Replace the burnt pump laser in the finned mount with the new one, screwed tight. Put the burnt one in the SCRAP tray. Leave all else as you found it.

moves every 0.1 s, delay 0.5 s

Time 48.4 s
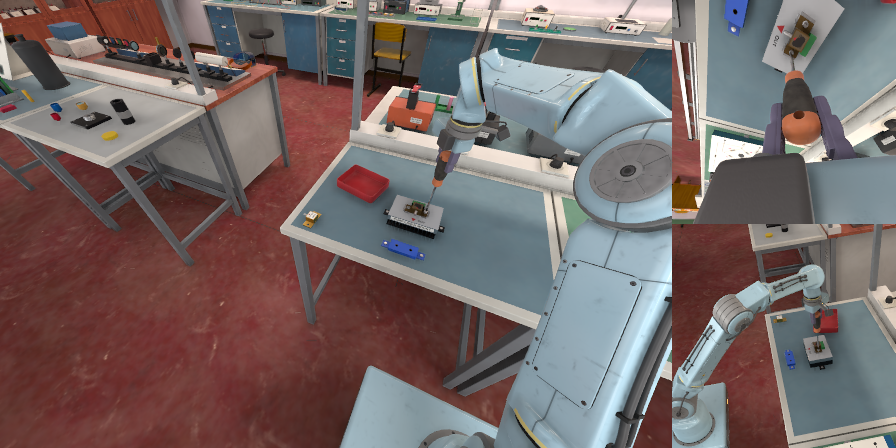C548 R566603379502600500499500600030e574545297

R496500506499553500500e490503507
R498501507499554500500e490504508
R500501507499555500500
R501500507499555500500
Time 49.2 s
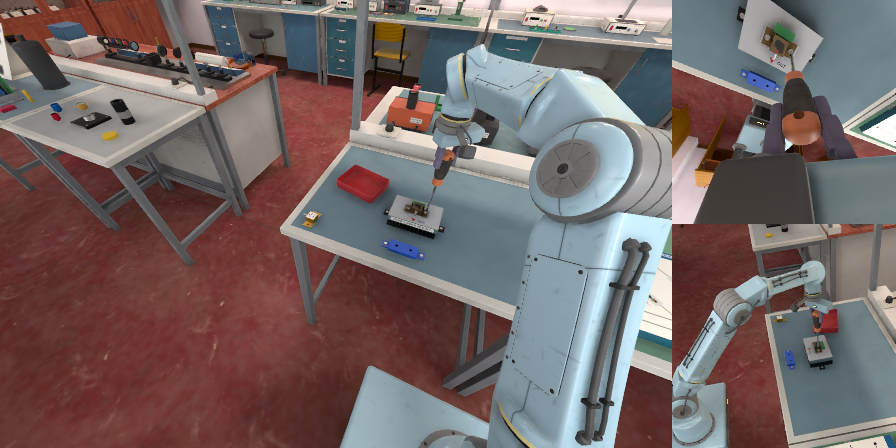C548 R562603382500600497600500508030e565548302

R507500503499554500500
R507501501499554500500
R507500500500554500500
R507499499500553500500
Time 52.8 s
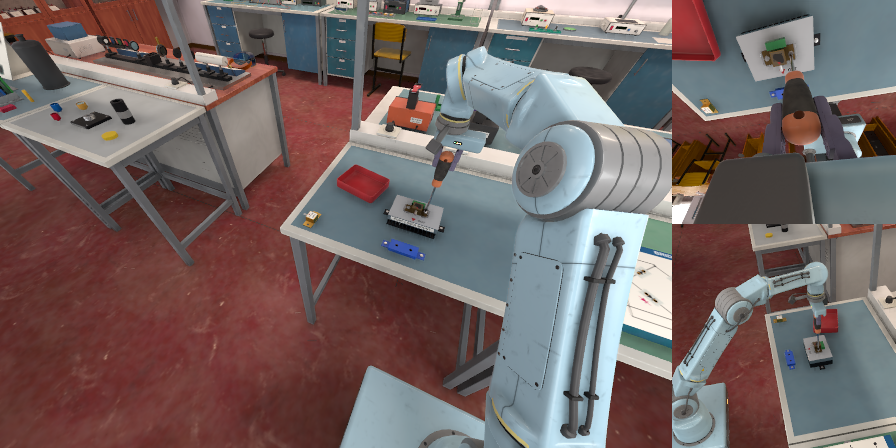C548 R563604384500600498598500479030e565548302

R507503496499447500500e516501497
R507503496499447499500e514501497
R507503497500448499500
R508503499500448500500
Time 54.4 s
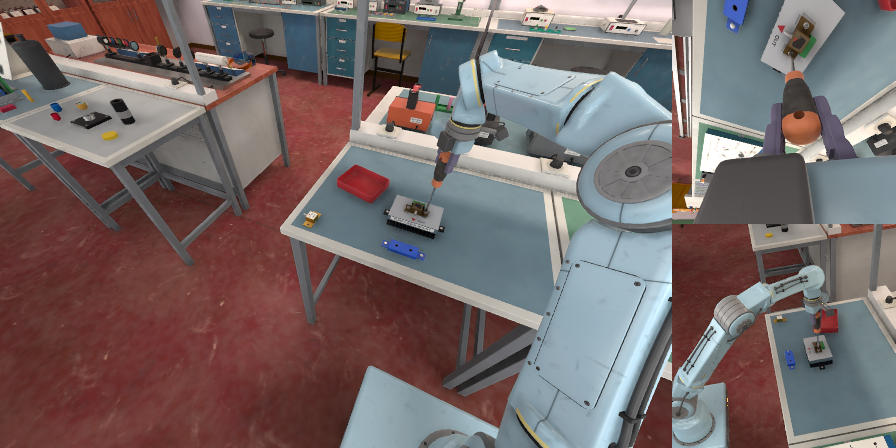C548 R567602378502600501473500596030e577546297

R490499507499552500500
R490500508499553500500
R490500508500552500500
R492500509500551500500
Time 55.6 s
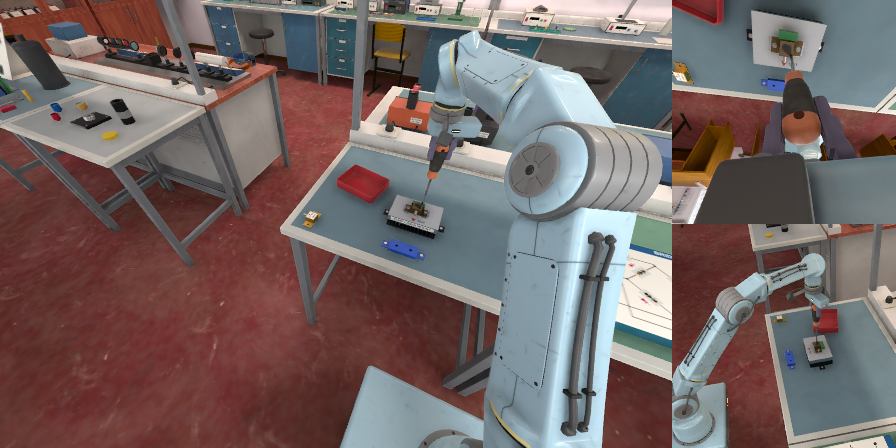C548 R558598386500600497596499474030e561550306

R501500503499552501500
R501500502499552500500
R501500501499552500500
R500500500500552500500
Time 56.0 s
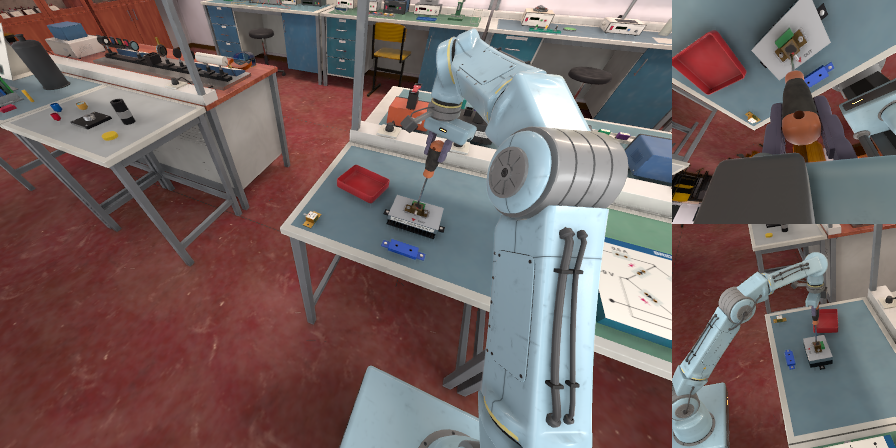C548 R558598389498600498547499412030e558552309

R501502498500551500500
R501504496499548500500
R502507496499542500500
R502507497500532500500
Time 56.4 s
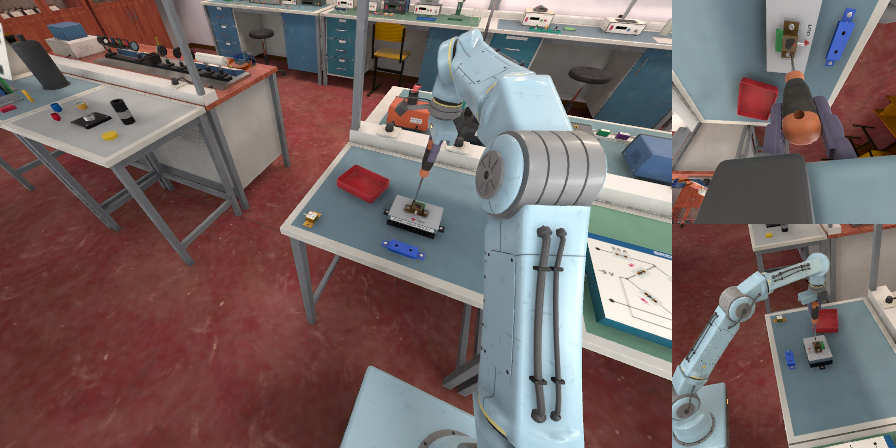C548 R558598390497600500471499404030e554553309

R501507497500523500500
R500508498500512500500
R500508499500505500500
hold
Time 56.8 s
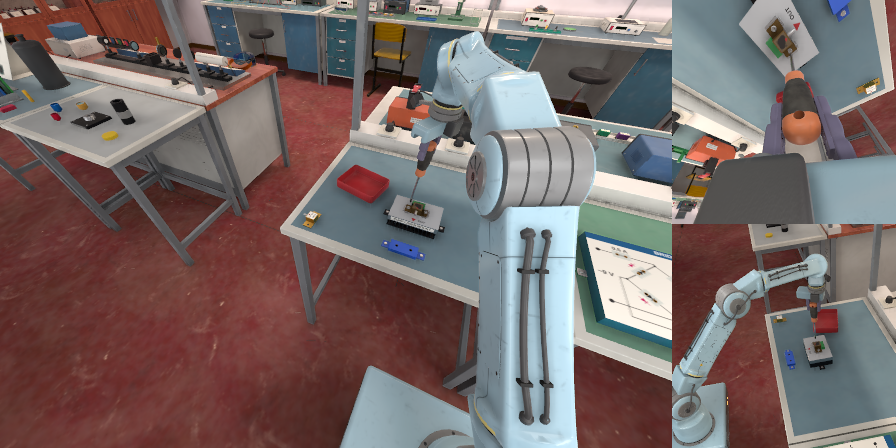C548 R558600389498600501413499450030e550551307

hold
hold
R500502500
R499503501500498500500
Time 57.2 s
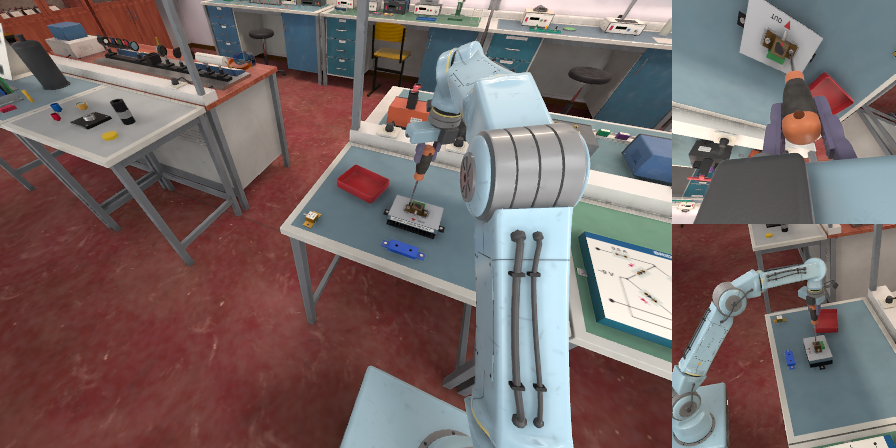C549 R559603388499600502403499477030e548550306

R499502502500484500500
R499501504500469500500
R498501504500464500500
R497501504500462500500
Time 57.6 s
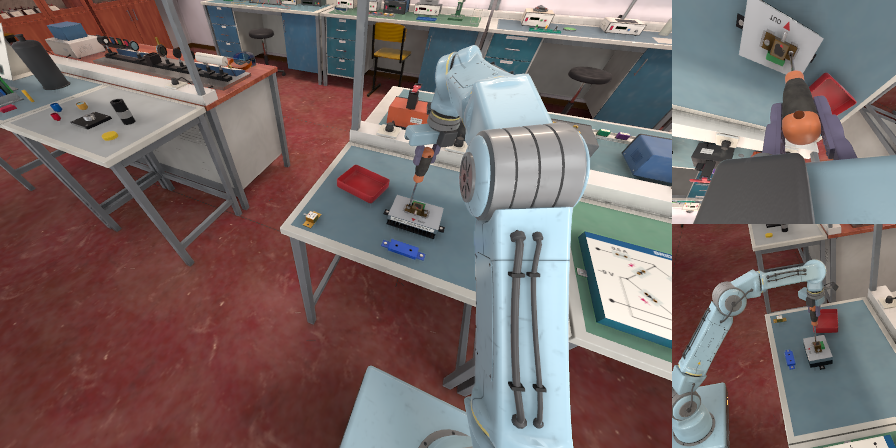C548 R559604388499600502402499478030e548550306

R497501503500462500500
R496501503500462500500
R496501502500462500500e509505504
R495501502500462500500e509505504
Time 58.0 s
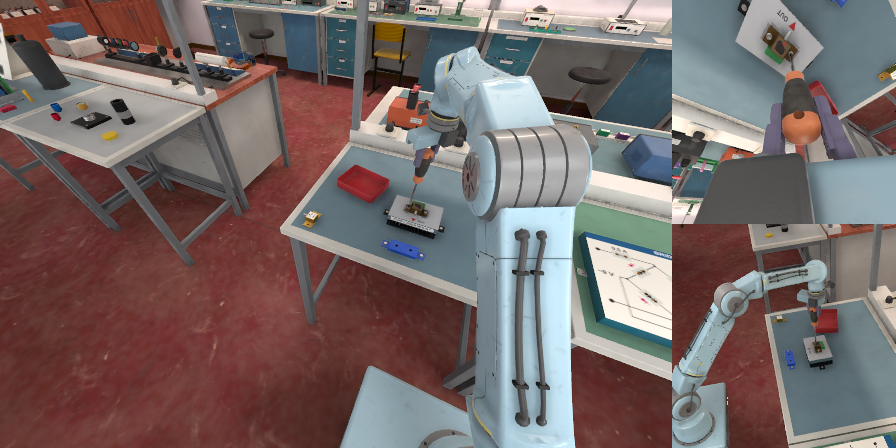C549 R558604390498600502417499444030e550551307

R495501501499462500500
R495501500499462500500
R495501499500462500500
R495502498500462500500
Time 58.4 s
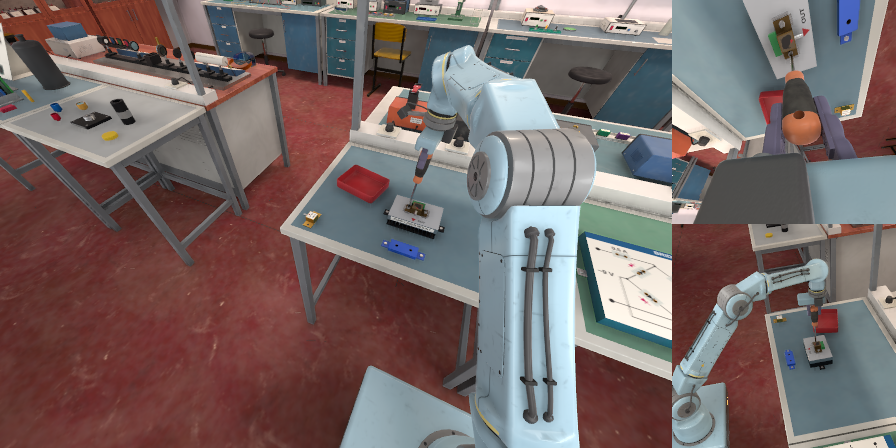C548 R556604391498600501462500408030e554553309

R494502497500455500500
R494502496499449500500
R495502494499445500500
R496502493499445500500
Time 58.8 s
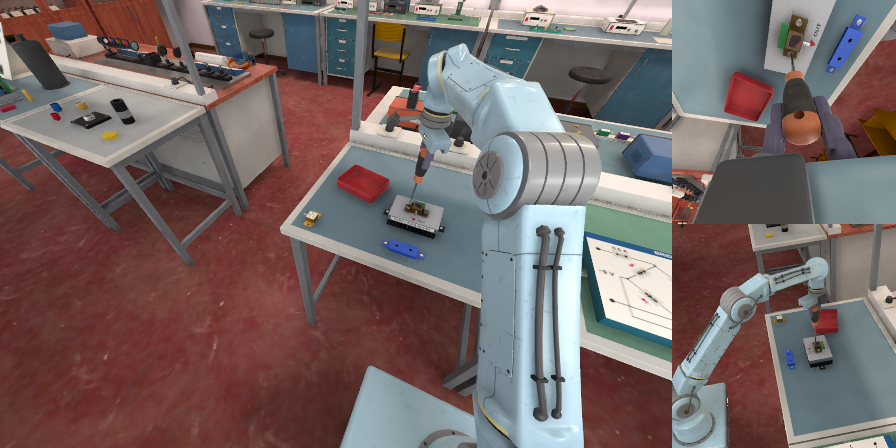C548 R554604391497600499526500403030e556554310

R497503492499445500500
R498503492499445499500
R500502491499444499500
R502502491499445499500
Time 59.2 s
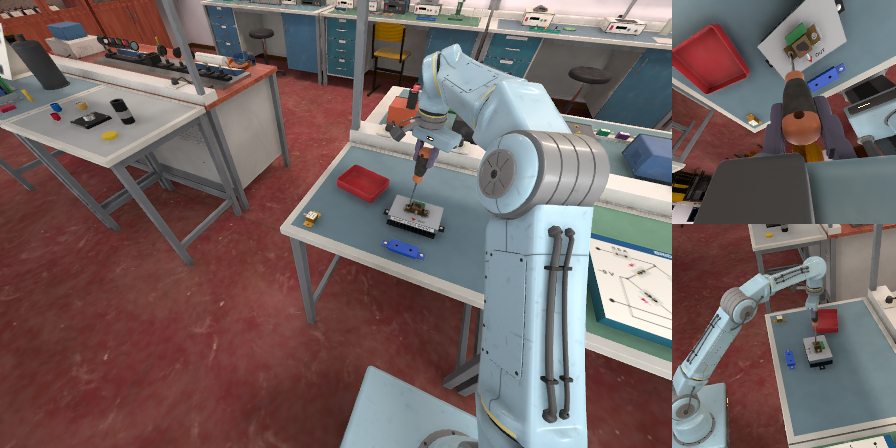C548 R552604390498600499586501449030e558553309

R504503492499446499500
R505503493499447499500
R506503494499447499500e515499496
R507503495499447499500
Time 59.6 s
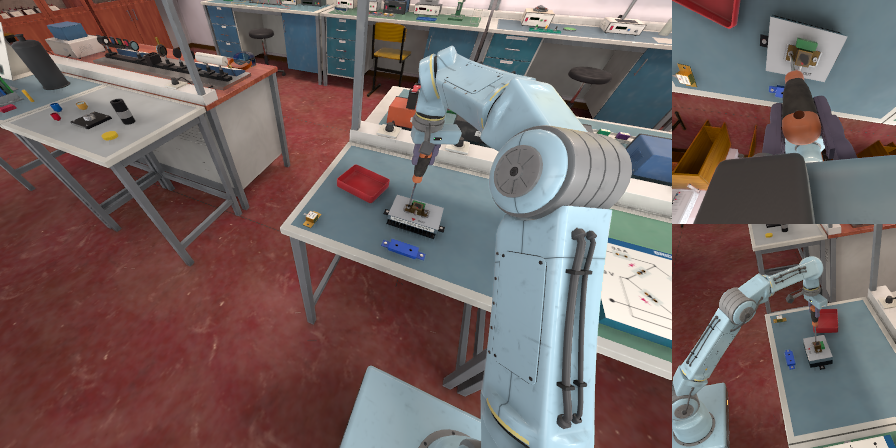C548 R551605387501600499595500530030e561551307

R508503497499448500500
R508503498499449499500
R507503499499452499500
R505503499499469499500
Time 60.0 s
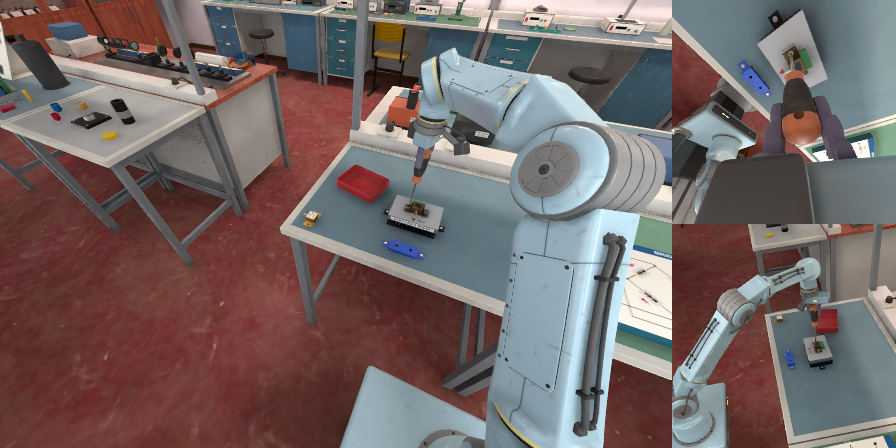C548 R552605385502600500552499585030e566549304

R502503499499489500500
hold
hold
R501498500
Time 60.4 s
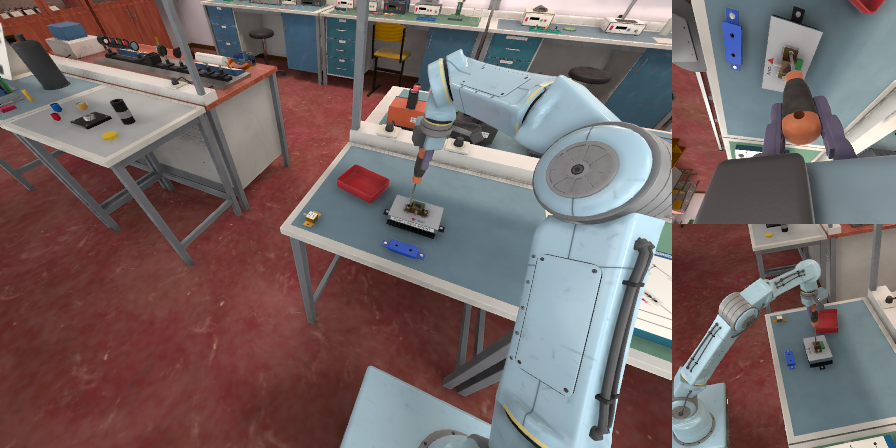C548 R555605384502600502478499598030e572550303

R500495500498504500500
R497495499498521499500
R494498499499540499500
R493500501500549500500
R494500502500552500500
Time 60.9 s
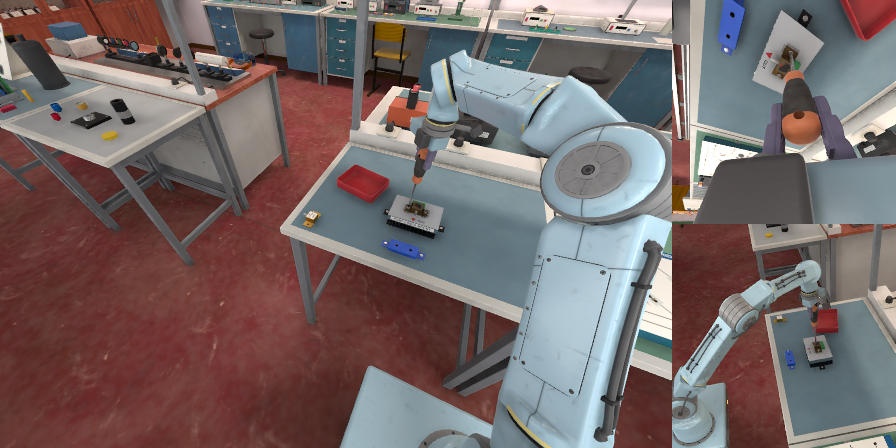C549 R556605384501600502468499595030e572550303

R494500503500552500500
R494499504500552500500
R496499505499552500500
R497500506499554500500e492506508
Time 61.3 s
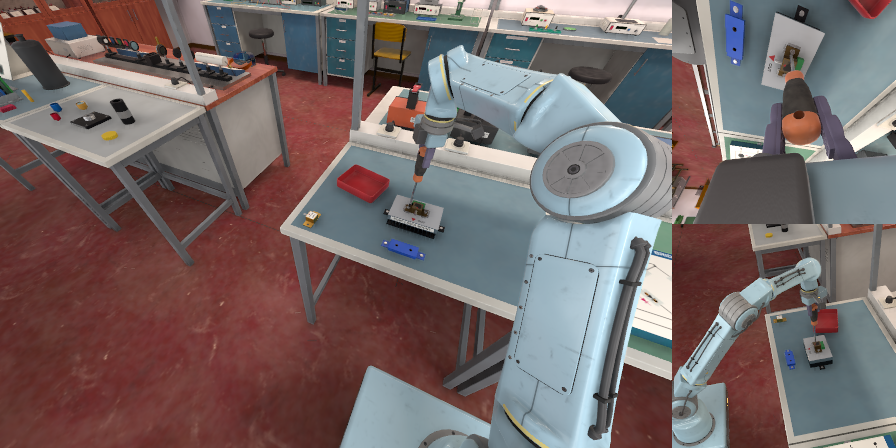C548 R554603384502600499508501600030e568549304

R498501507499555500500e493507508
R499501507499554500500e492506508
R500501507499554500500e492505507
R502500507499555500500e493505506
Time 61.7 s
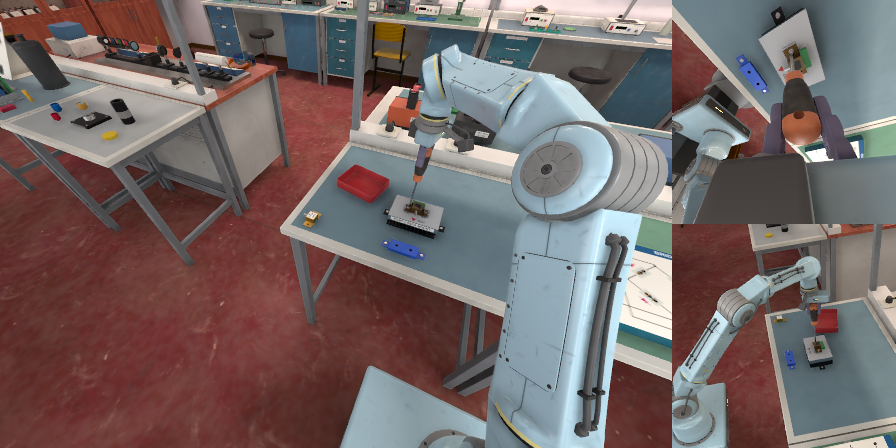C548 R552603385501600498577500564030e563550306

R504500507499555500500
R505500505499554500500
R506500504499555500500
R507500503500554500500
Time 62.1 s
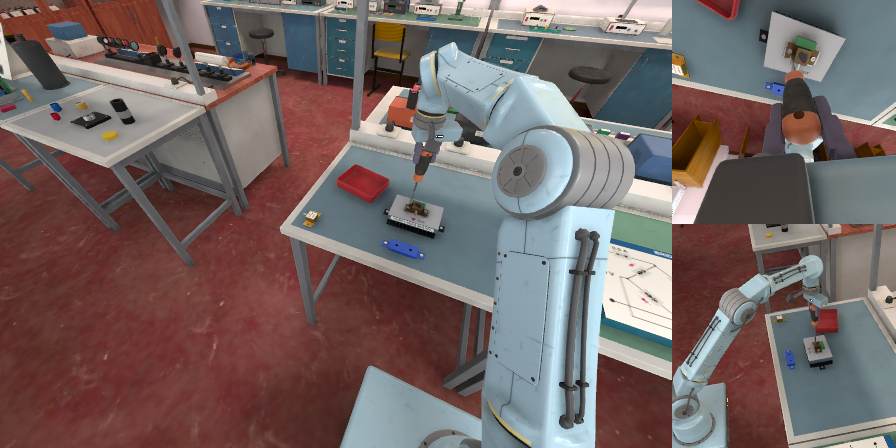C549 R551603388500600497599500487030e559553309

R507500502500553500500
R506500500499552500500
R507500499499553500500
R506500497499552500500
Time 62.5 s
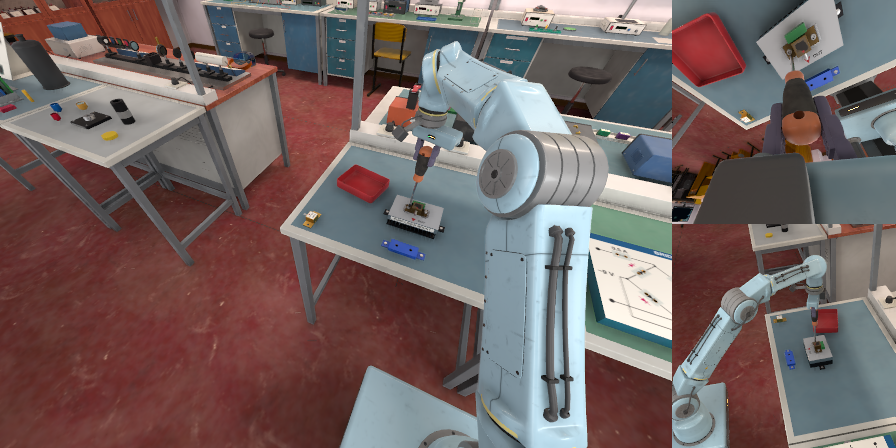C548 R553604391498600497557499418030e557554310

R506500496500552500500
R505500495500552500500
R504500494499553500500
R503500494499548500500
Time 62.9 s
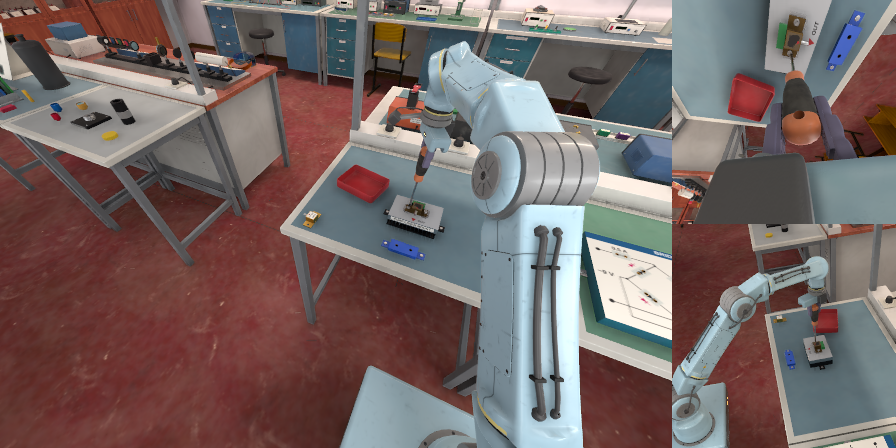C549 R556604391497600500470499405030e554553309

R501500497500527500500
R500499499500509500500
R500500500
hold
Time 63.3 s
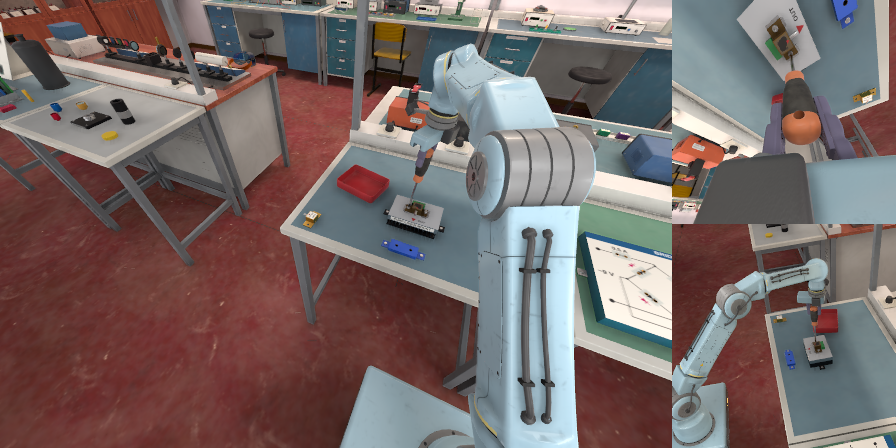C548 R558603389498600501411499455030e550551307

hold
Re504499499
R500504500
R501507501500497500500
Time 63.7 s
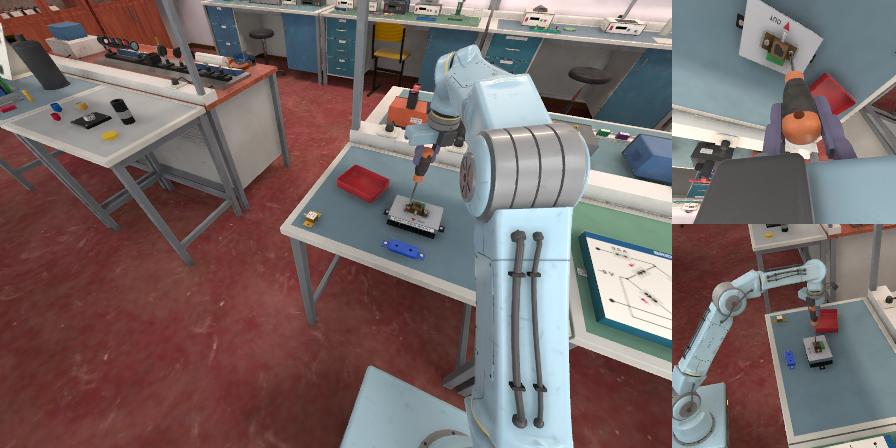C549 R559604388499600502402499478030e548550306

R499506503500478500500
R498504505500458500500
R496504505500449500500
R495504505500448500500
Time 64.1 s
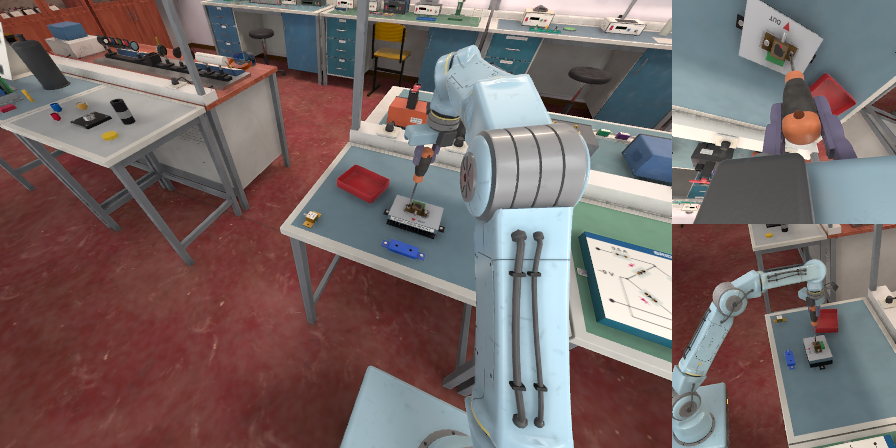C548 R559604388499600502402499478030e549550306

R494504504500446500500
R494504503500447500500
R493504501500447500500
R493504500499448500500
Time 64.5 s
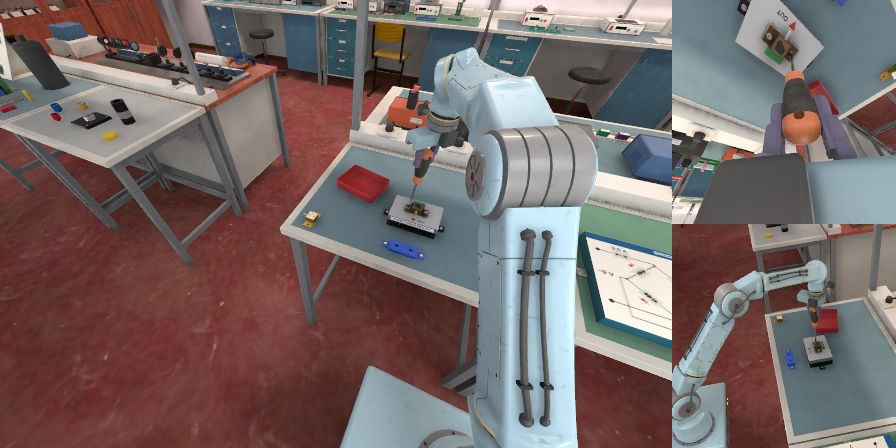C548 R558605390498600502419499441030e552552308

R493504499499446500500
R493504497499446500500
R494504495499445500500
R495504494499444500500
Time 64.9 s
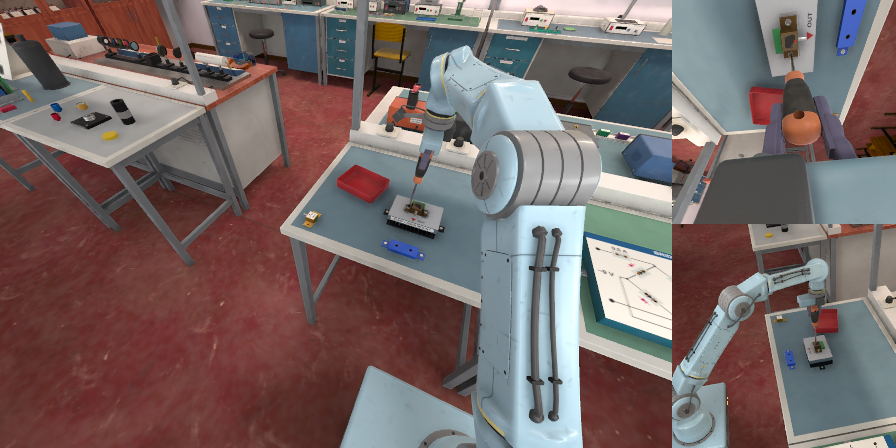C548 R556605392497600501486500401030e555553310

R496504493499445500500
R497504492499445499500
R499503491499444499500
R501503492499445500500e513497495
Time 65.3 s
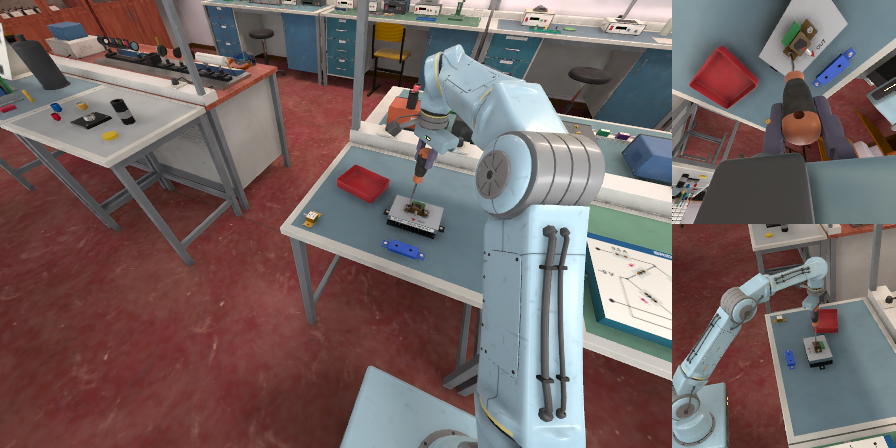C548 R553605391498600499562500422030e557554310

R503503492499445500500e514498495
R504503493499445499500
R504503493499446499500
R506503494499447499500
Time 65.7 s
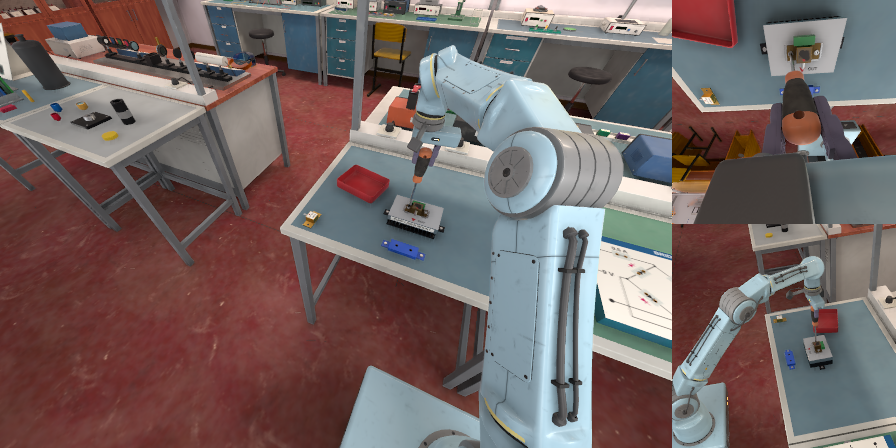C548 R551605388500600498600500504030e560552307

R507503495500447499500
R508503497499447499500
R508503499499447499500
R507502500499453499500
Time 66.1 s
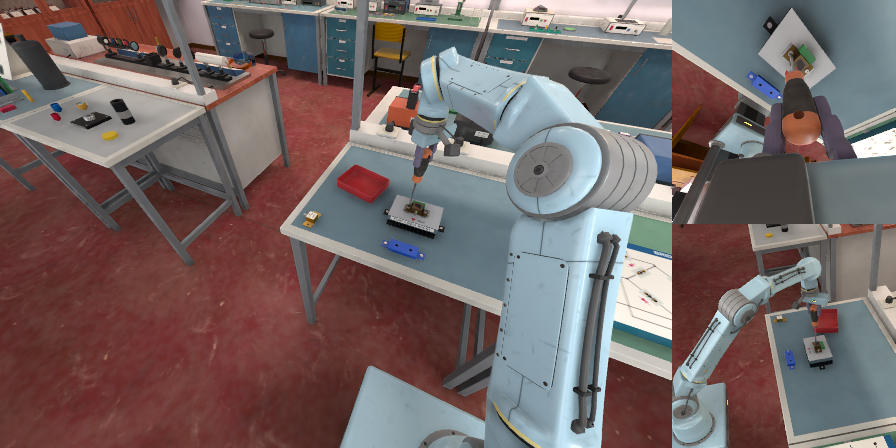C548 R552605386501600499573500569030e566550305

R505498499499472499500
R502495499499496500500
R498495499499522500500
R494498500499541500500
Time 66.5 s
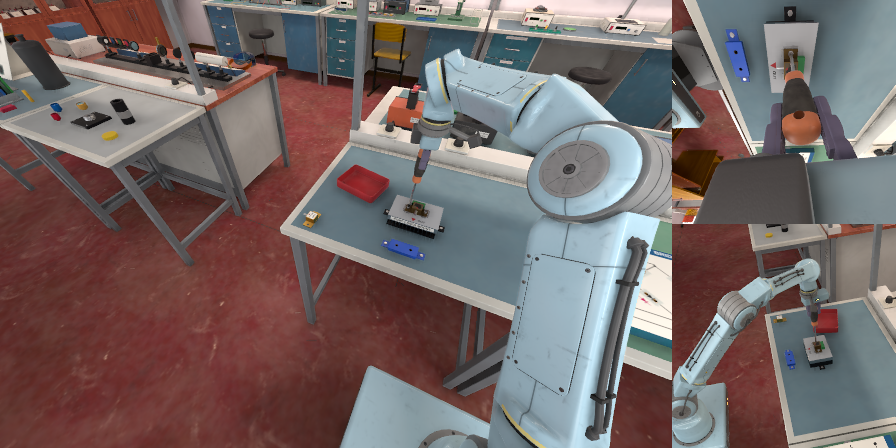C548 R555605384502600501492499600030e570549303

R492500501499549500500e491500503
R494500502500551499500e491501503
R495500503499552499500
R494499504499551500500
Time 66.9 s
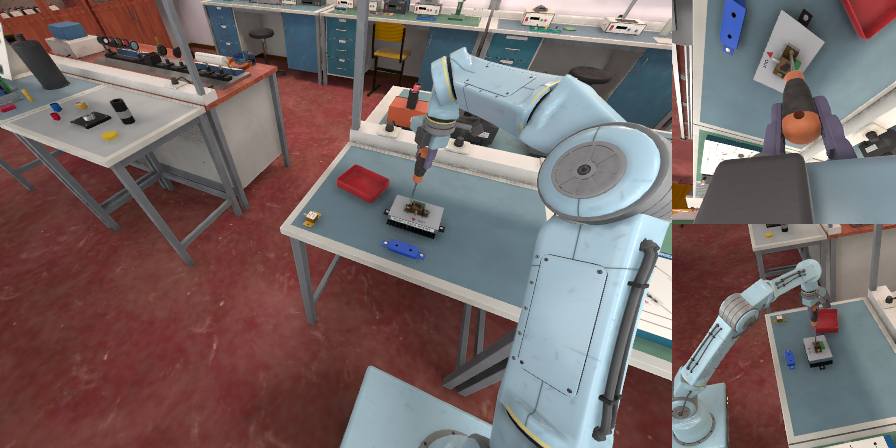C548 R556603384502600501476500597030e570549304

R495500506500553500500
R497501507500553500500
R498501507499555500500
R499500507499555500500
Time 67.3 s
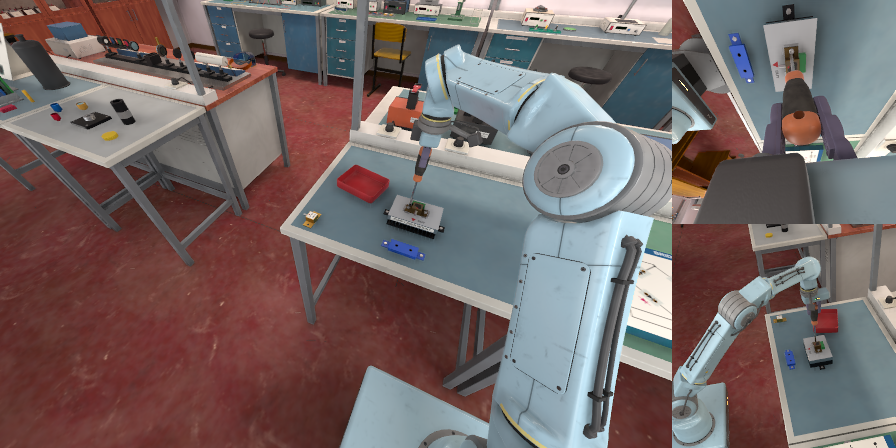C548 R553603385502600498557500582030e566550305

R501500507499554500500
R503500506499555500500
R504501506499554500500
R505500505500554500500
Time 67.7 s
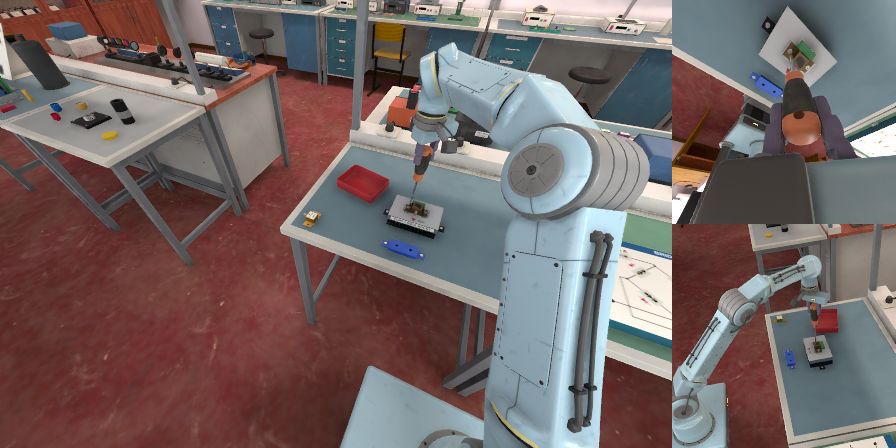C548 R551603387501600498597500526030e561552308

R505500504500552500500
R506500503499552500500e499501501
R506500502499552500500
R507500500499552500500
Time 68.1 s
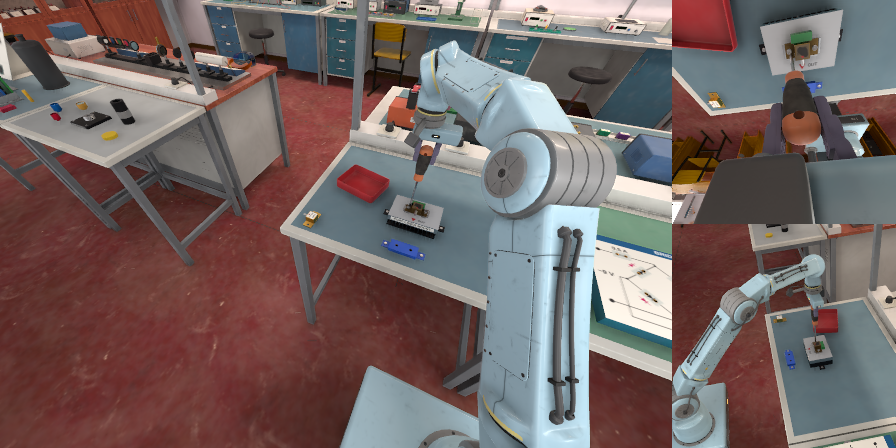C549 R552603390499600497584499445030e558554310

R507500498500552500500
R507500497500552500500
R506500496499553500500
R504500495499552500500
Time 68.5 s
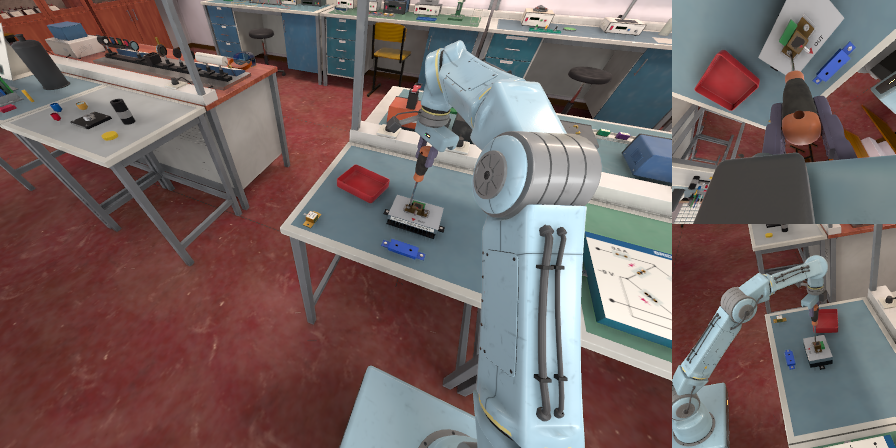C549 R554604391498600498519499402030e556554310

R503500495500552500500
R503500494500547500500
R502500497500527500500
R501500499500509500500
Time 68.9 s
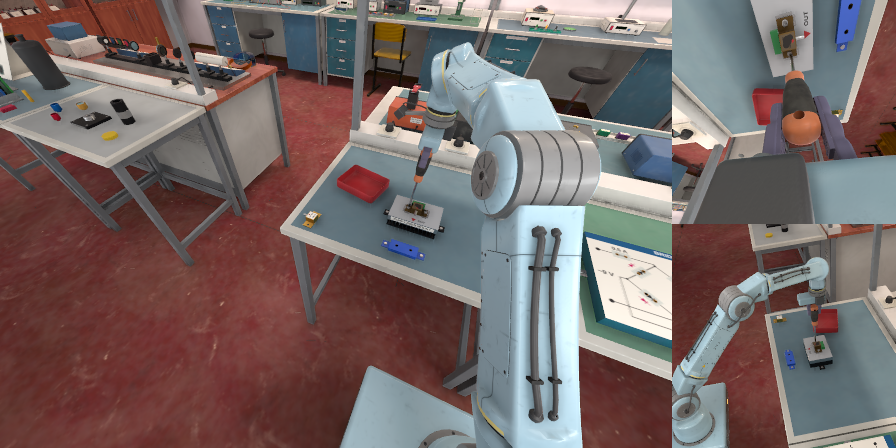C548 R557603391498600501443499418030e553552308

hold
hold
R499504500
R499507501500496500500
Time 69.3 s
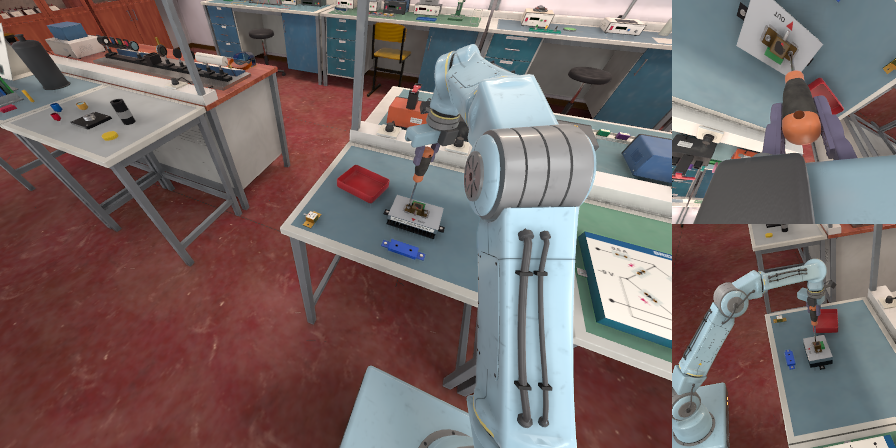C548 R559604388499600502403499475030e549550306

R498505503500478500500
R498503505500458500500
R497503506500449500500
R495503505500447500500
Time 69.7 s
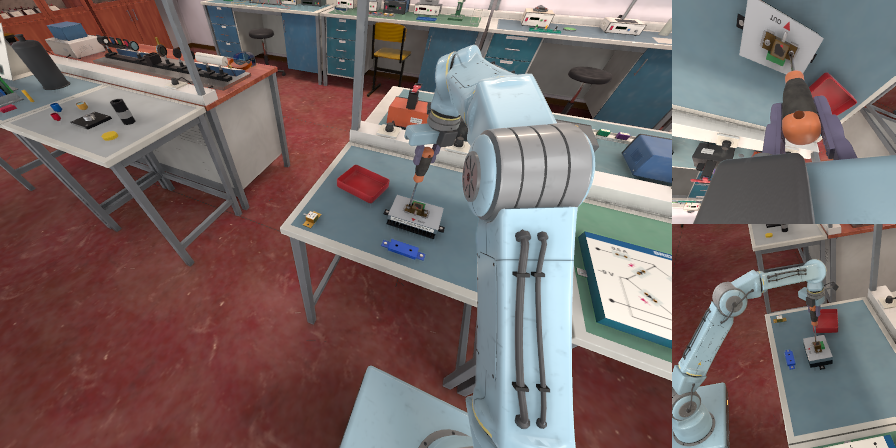C548 R559604388499600502402499479030e549550306

R494503504500447500500
R494503503500447501500
R494503501499447501500
R493503500499446500500
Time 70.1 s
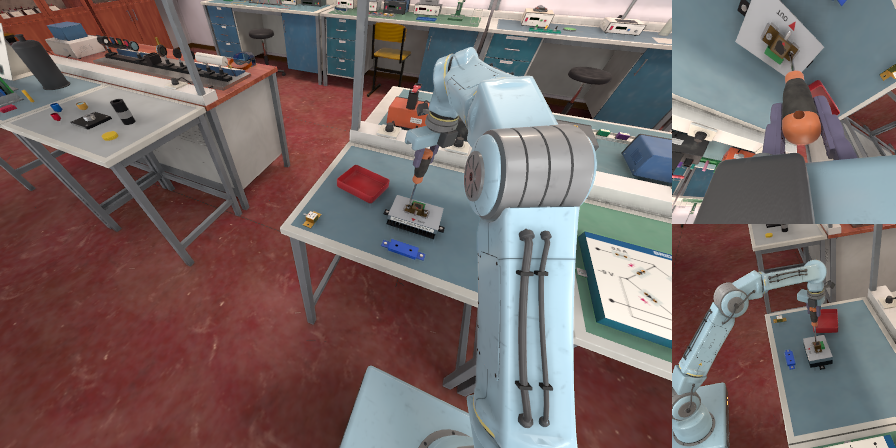C548 R558605390498600502426500433030e552552308

R493503498499447500500
R493503496499446500500e509502501
R494503495499445500500
R495503494499444500500
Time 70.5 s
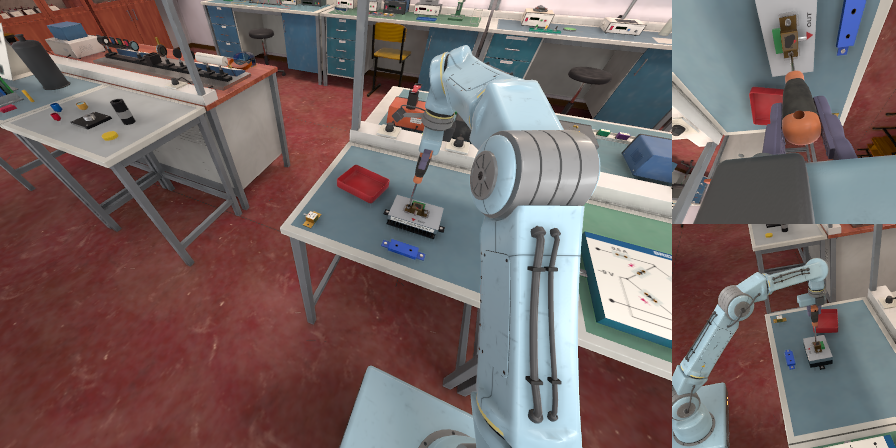C548 R555605392497600500486500401030e555554310

R496503493499444500500
R498503492499445500500
R499503492499445500500
R501503492499445500500
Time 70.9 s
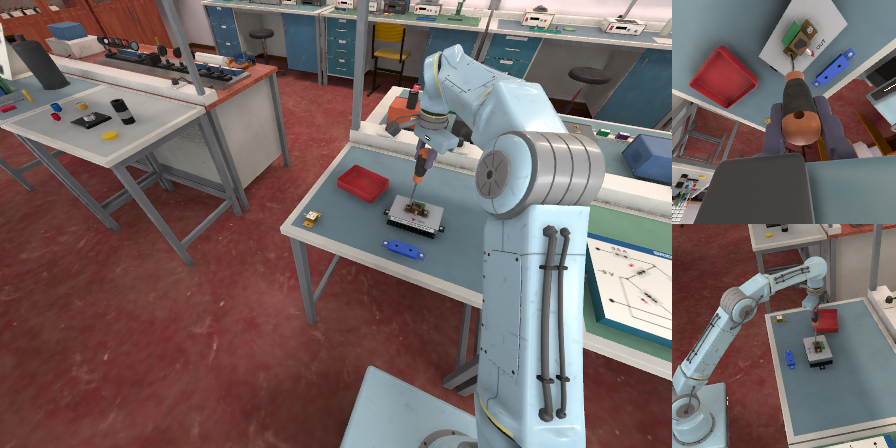C548 R552605391499600499570500428030e558554310

R502503492499444499500
R504503492499445499500
R505503493499446499500
R507503495499447500500
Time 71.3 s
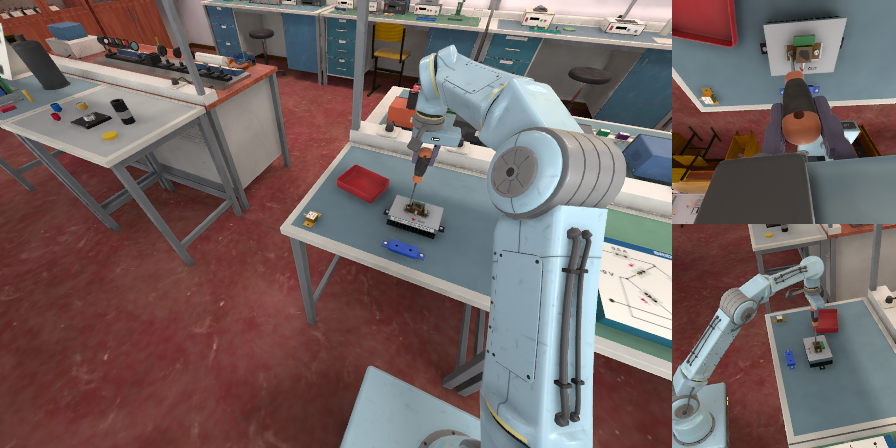C548 R551605388500600499600500494030e561552308

R507503496499447499500
R507503497499447499500e515502499
R508503498499448499500
R508502500499454500500
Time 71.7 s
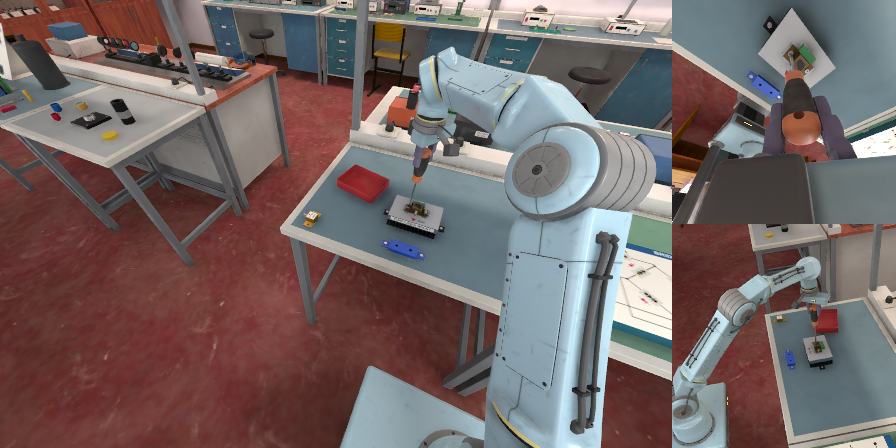C548 R552605385502600499572499569030e565550305

R505498500499473500500
R501495500499496500500
R498495499499522500500
R495498499499541500500
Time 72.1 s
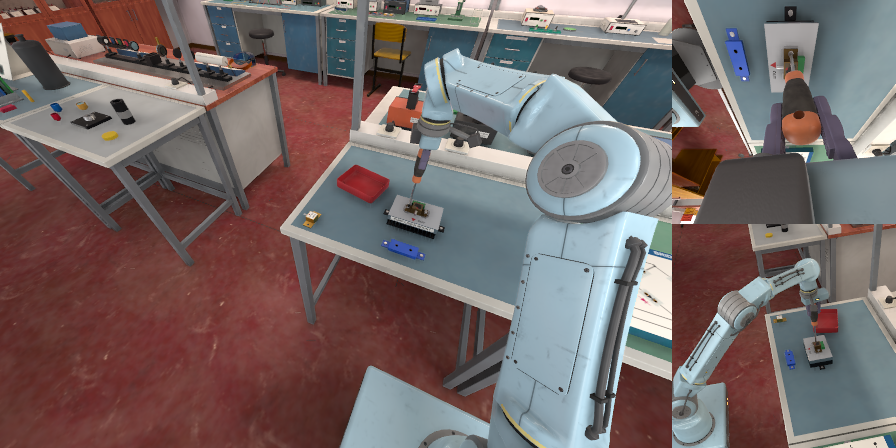C548 R554605384503600501501499600030e571550304

R493500501499549500500
R493500502500551499500
R494500503500553499500
R495499504500552500500
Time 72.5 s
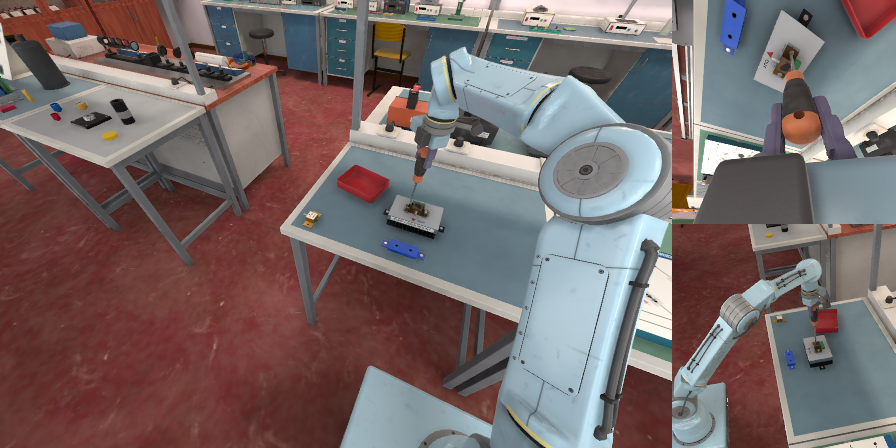C548 R555603384502600501475500597030e571550304

R496500506499552500500
R497500506499553500500
R498500507499554500500e494507507
R499500507499555500500
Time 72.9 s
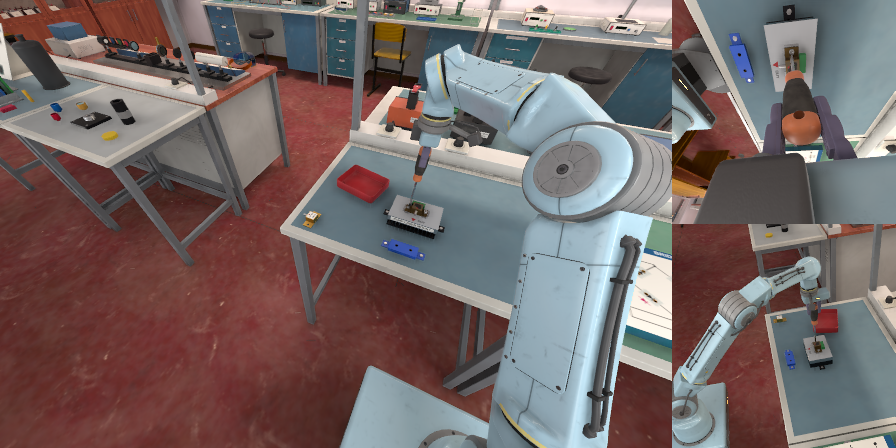C549 R553603384502600499548500588030e566550305

R501501507499554500500
R502500506500554500500
R504500506500554500500
R505501506499554500500
